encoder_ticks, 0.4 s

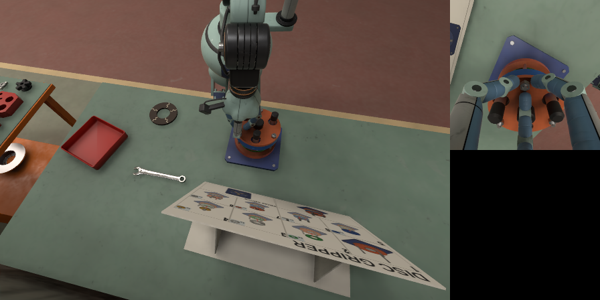R joints 2 19 100 0 52 -168, 470 -13 124, -1 0 -100, -97 24 1, 19, tips 0 -17 146, 15 9 147, -15 9 146. Torso joints 224. Base. Camera 806 -47 614, -48 -2 -88, 1 100 -2
2065,2260,3181,2051,2643,137,19,0,-17,146,15,9,147,-15,9,146,224,0,0,2048

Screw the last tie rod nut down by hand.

2066,2262,3182,2053,2641,130,0,0,-11,146,9,5,145,-9,6,145,224,0,0,2048
